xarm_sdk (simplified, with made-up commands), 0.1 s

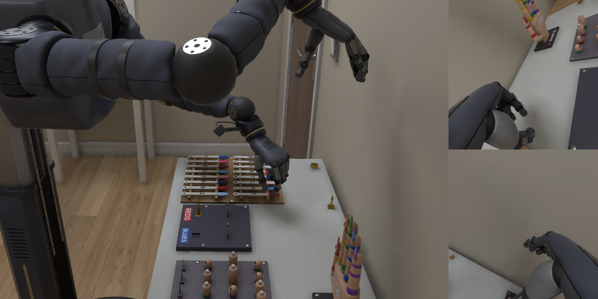R 608 -50 425, 0 0 -100, 100 0 0, 96, tips 15 -12 123, 21 106 124, 4 106 125, -13 107 122, -28 104 102. L 511 75 70, 9 -11 -99, -72 68 -14, 11, tips 15 -28 124, 15 -65 126, 7 -44 74, -10 -40 66, -22 -40 59. Camera 449 -951 699, -5 89 -45, 100 6 0
right.set_servo_cartesian([607.8, -50.2, 425.1, -180.0, 0.0, 90.0])
right.set_gripper_position(850)
right.move_thumb(15.0, -12.0, 123.1)
right.move_index(21.1, 105.6, 124.2)
right.move_middle(4.0, 106.3, 125.3)
right.move_ring(-12.5, 106.7, 121.6)
right.move_little(-28.1, 104.3, 102.2)
left.set_servo_cartesian([511.2, 75.2, 70.3, -171.7, -1.0, -133.6])
left.set_gripper_position(100)
left.move_thumb(15.2, -28.3, 124.1)
left.move_index(15.3, -65.3, 125.6)
left.move_middle(6.6, -43.9, 73.8)
left.move_ring(-9.7, -40.4, 66.1)
left.move_little(-21.6, -39.5, 59.2)

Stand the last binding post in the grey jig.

right.set_servo_cartesian([607.9, -50.1, 425.1, -180.0, 0.0, 89.9])
left.set_servo_cartesian([562.5, 85.2, 71.4, -170.3, -0.4, -118.1])
left.set_gripper_position(96)
left.move_thumb(15.3, -28.7, 124.1)
left.move_index(15.3, -64.9, 124.8)
left.move_middle(6.6, -44.0, 73.9)
left.move_ring(-9.8, -40.5, 65.8)
left.move_little(-21.4, -39.5, 58.9)
